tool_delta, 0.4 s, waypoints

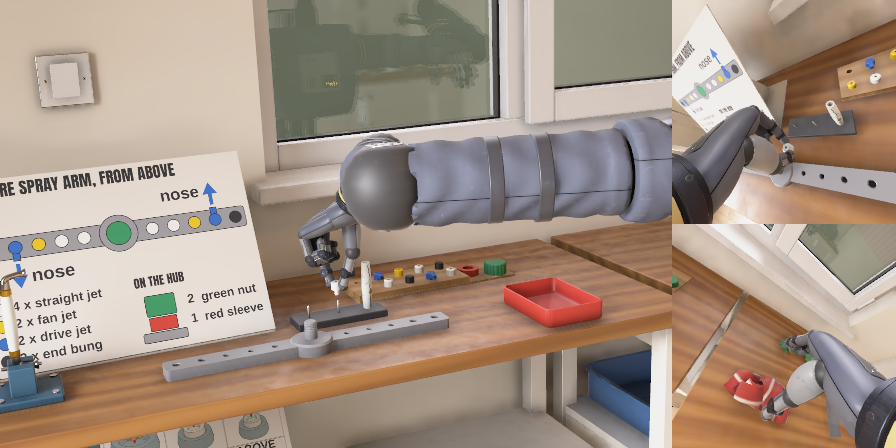R 660 262 1505, 0 100 0, -18 0 98, 96, tips 15 -12 123, 21 106 124, 4 106 125, -13 107 122, -28 104 102. L -23 425 1350, -1 100 0, 76 1 -65, 3, tips 15 -35 124, 15 -60 125, 7 -45 62, -10 -43 56, -22 -42 51. Base. Camera 1314, -1 24 97, 100 6 0

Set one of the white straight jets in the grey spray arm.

R500500500 L484529515499500497497t501489497i502510496m500500500r500499500l501501501 B500500500
